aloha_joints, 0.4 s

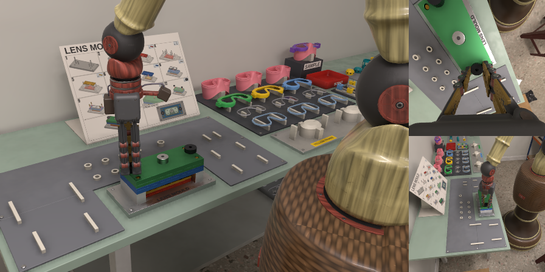R joints 6 13 38 96 0 32 -40, 538 -55 102, -1 0 -100, -55 83 0, 30. Torso joints 239. Base. Camera 108 604 573, 32 -83 -46, -93 -38 4
[0.109, 0.230, 0.665, 1.684, -0.005, 0.562, -0.690, 0.23, 0.239, 0.000, 0.000, 0.000]

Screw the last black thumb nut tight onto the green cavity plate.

[0.113, 0.228, 0.666, 1.686, 0.003, 0.564, 0.121, 0.12, 0.239, 0.000, 0.000, 0.000]
